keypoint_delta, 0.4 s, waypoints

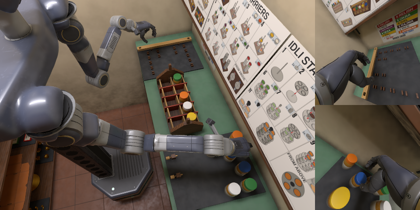R 286 820 266, 13 99 3, 97 -13 21, 58, tips 15 10 124, 24 83 125, 6 83 125, -10 40 66, -21 39 59. L -93 752 944, 24 96 10, -72 25 -65, 45, tips 15 -17 124, 24 -77 125, 6 -77 125, -10 -41 66, -22 -39 59. Base. Camera 944, -5 85 52, 100 6 0

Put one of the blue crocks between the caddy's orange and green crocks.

R501513499504499500495501499t500501500i500500500m500500500r500500500l500500499 L500500500497501497503499503t500500500i500500500m500500500r500500500l500500500 B500500500
